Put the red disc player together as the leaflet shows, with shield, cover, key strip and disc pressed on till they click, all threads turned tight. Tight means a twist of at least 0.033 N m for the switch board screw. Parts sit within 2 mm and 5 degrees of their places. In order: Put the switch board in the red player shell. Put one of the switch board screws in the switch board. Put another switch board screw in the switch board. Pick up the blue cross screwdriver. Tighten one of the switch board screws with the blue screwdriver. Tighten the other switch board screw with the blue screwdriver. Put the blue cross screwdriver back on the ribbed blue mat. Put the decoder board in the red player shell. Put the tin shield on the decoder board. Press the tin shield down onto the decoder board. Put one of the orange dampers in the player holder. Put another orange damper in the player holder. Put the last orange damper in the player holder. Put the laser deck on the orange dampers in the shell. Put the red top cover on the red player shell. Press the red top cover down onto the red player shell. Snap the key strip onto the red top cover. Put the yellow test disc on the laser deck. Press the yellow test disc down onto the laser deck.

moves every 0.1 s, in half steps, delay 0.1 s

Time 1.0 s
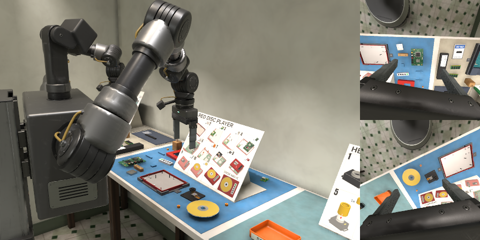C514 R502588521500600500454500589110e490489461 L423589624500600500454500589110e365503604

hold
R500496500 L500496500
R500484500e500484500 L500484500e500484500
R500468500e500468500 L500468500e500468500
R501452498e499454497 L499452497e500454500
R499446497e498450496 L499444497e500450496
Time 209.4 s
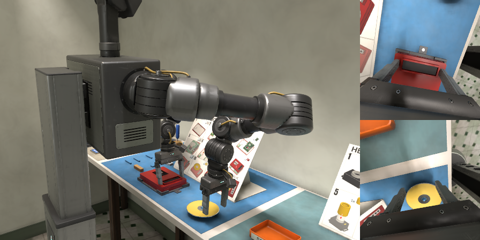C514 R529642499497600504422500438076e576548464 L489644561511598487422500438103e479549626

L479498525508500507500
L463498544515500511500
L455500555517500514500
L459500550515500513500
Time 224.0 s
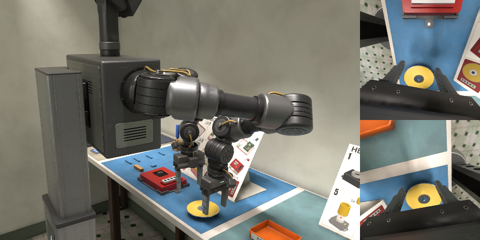C514 R529642499497600504422500438076e576548464 L509635525502600496585501553076e503544583

L507538488
L501526498
hold
hold
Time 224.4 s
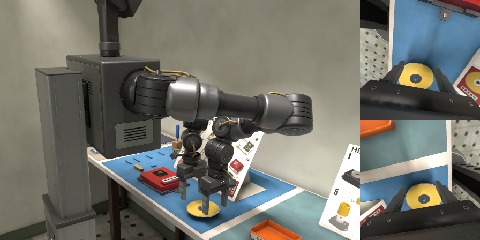C514 R529641499497600504422500438076e576548464 L510641523503600496578500562076e503548581

hold
R500514500 L498514499
R500528500 L498528499
R501534498 L497536501
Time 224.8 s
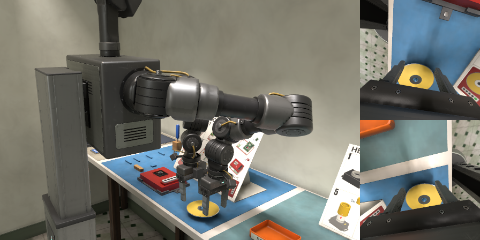C514 R529644499497600504422500438076e576550463 L510644522503600496578500562076e503550580

R500528500 L500528500
R498516503 L502518497
R492506509 L505506491
R492500509 L507500492
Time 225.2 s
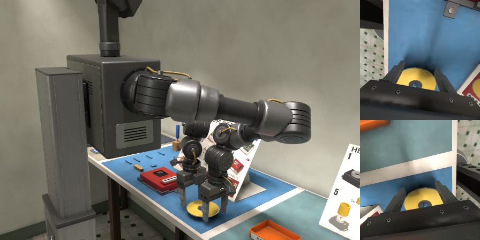C514 R528648500497600504422500438076e575553463 L510648522503600496578500562076e503553579

R493500508 L507498492
R494500506
hold
L504500493
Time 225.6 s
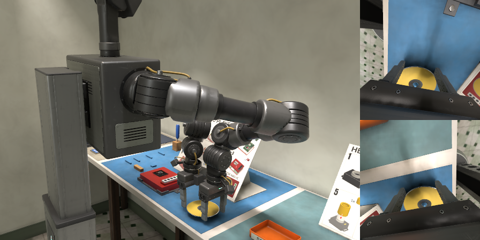C514 R528648500498600504422500438076e575554465 L511648522503600497578500562076e503553579

hold
hold
R495480504 L504480493
R492460509 L501460498
R477448533 L485448522
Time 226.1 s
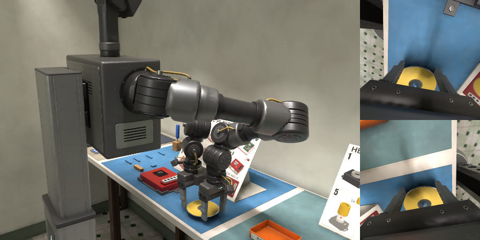C514 R528646500498600504422500438076e575551466 L511646522503600497578500562076e503551579

R458452561 L467452550
R444460585e474466617 L451460573
R437468597 L445468584e476466590
R434472598 L444472585e474448584
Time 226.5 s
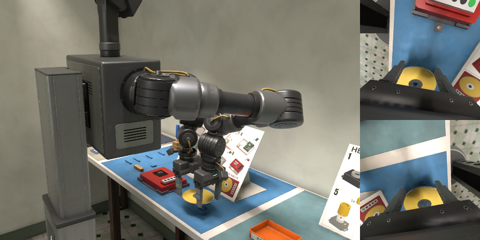C514 R521637511498600503422500438076e571544486 L504638533503600497578499562076e501545593

R435476596 L442474584e469448586
R433478595e441472607 L442478584497500501500e458466589
R431484599e436464604 L441484586e450480596
R432488602e432474594 L439490590
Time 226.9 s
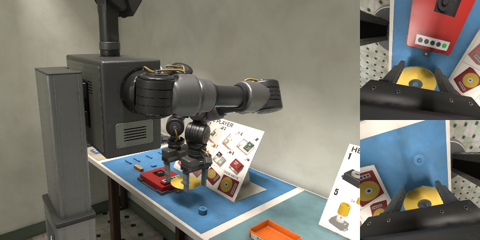C514 R510633529498600503422500438076e560539507 L493633550503600497578499562077e494537609

R432492602e431486583 L439494590
R431498599 L440498588
R433500600 L440502588e403514604
R433504600 L440506588e389522600
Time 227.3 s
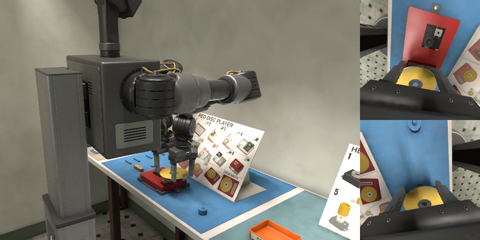C514 R498633548497600503422500438076e547538523 L481632569503600497578500562077e479537628

R434508598e426522557 L441510586e382520593
R441518586e433534544 L448520574e391522573
R452528567 L461530556e406526554
R473538540 L479538529
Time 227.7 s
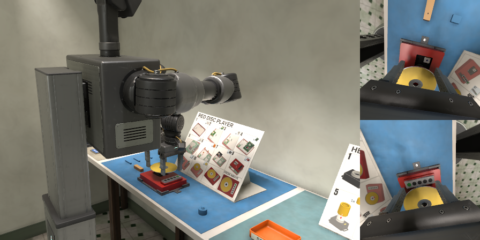C514 R488635563497600502422499438076e537541531 L471635584503600497578500562077e463540641

R487538518 L495538509
R496526507 L503524495
L504510493
hold
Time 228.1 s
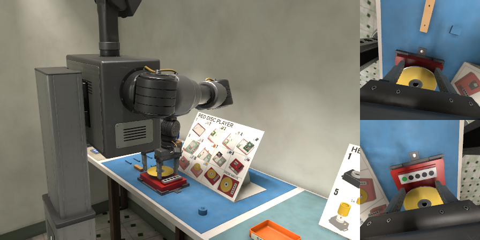C514 R485642567497600503422500438076e532547533 L468642589503600497578500562077e455546645

hold
R494502506 L503502495
R495506504 L503506495
R497510505 L503510495
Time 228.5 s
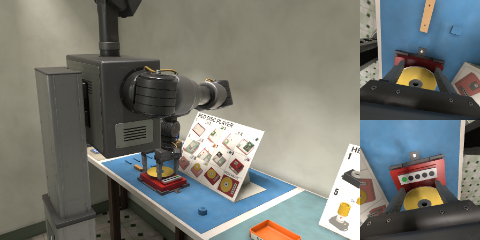C514 R485642567497600503422500438076e531547533 L468642589503600497578500562077e455547645

R497510505 L503510495
R497508505 L503510495
R495506504 L504508493
R495504504
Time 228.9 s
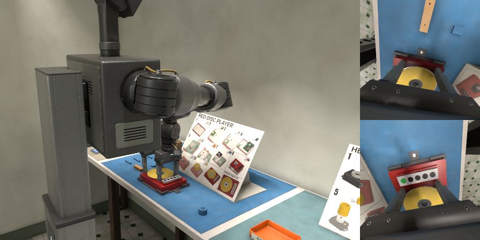C514 R485644568497600503422500438076e531549533 L468644589503600497578500562077e454549645

hold
hold
R500500500502500501504 L499500497497500498503
R502496497 L497498501
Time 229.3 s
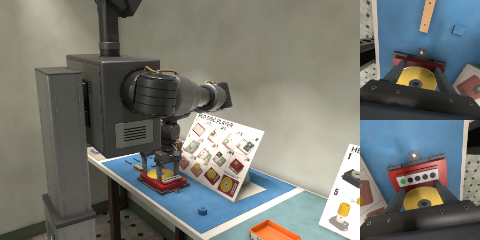C514 R485644568497600503422500438076e531549533 L468644589503600497578500562077e454549645

R502478497 L496486502
R506460494 L498474499
R521446475 L505468491502500501500
R540446451 L513474485502500501460
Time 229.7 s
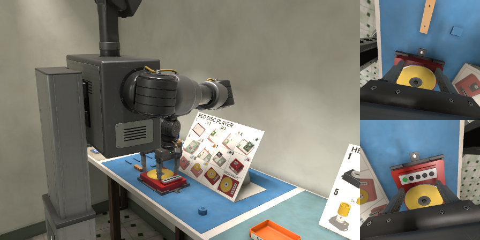C514 R486638566497600504422500438080e535545532 L468640589503600496578500562080e454546646

R559454430e574460452 L521484475502500504460
R568464419e581466440 L527494469502500504460
R569470417e575466437 L529500466502500504460
R563474423e570476434 L528502468503500502472
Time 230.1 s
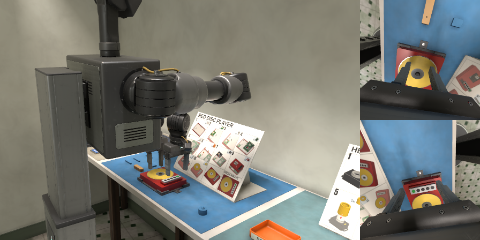C514 R498630551497600505422500438080e549538521 L472639583501600497578501562032e464544640

R549480438e555480444 L525506468503500502500
R533486459 L520512473503500502500
R516492479 L514520483
L506526494
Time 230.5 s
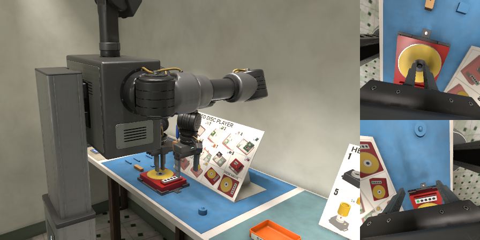C514 R506627542497600505422500438080e556535513 L476640578500600500578500562019e472545634

L500524500
L497518501
L500514500
L500514500
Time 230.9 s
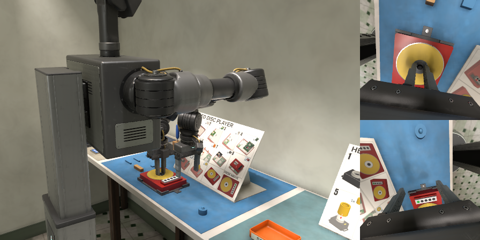C514 R506627542497600504422500438080e557535512 L477644578500600500578500562019e472548633

L499514502
hold
hold
hold
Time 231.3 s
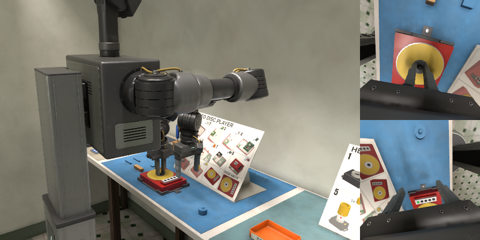C514 R506627541497600504422500438080e557535512 L477644578500600500578500562019e472549633

R502500501
R503500502
hold
hold
hold
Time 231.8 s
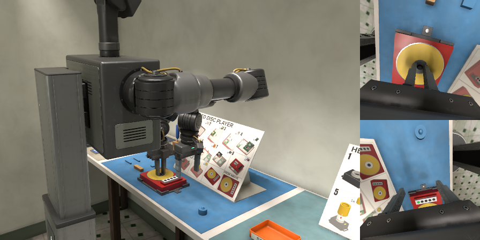C514 R506627541497600504422500438080e557535512 L477644578500600500578500562019e473549633

L499508502
L499498502
L499482502e504476500
L498464503
L493442512
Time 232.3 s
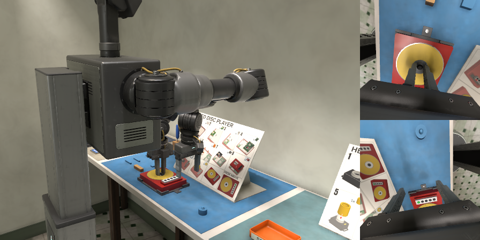C514 R506627542497600504422500438080e557535512 L477643578500600500578500562019e473547633

L484430528500500500521
L474432552
L465444572
L459460583
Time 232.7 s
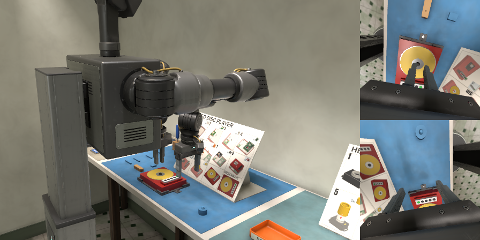C514 R506627542497600504422500438080e557535512 L473629585500600500578500562029e463533641

L460472578
L468484560
L479490541
L491494520
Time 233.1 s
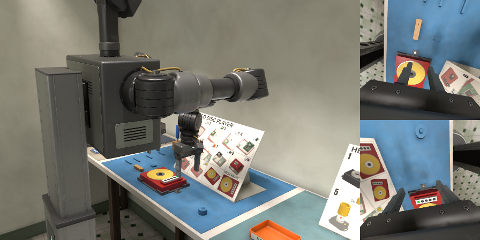C514 R506627542497600504422500438080e557535512 L466624599500600499578500562040e445529650

L498498508
hold
hold
hold
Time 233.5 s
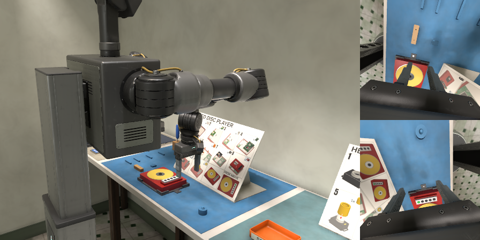C514 R506627542497600504422500438080e557535512 L466624601500600500578500562040e443529651

hold
hold
hold
hold
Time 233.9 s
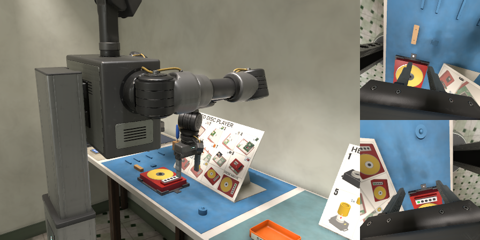C514 R506627542497600504422500438080e557535512 L466624601500600500578500562040e444529651

hold
hold
hold
hold
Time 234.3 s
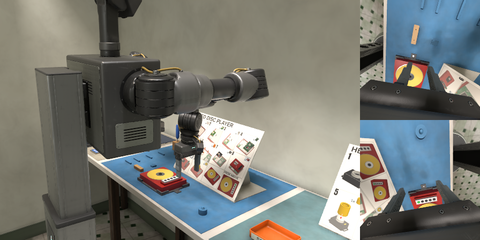C514 R506627542497600504422500438080e557535512 L466624601500600500578500562040e444529651

done
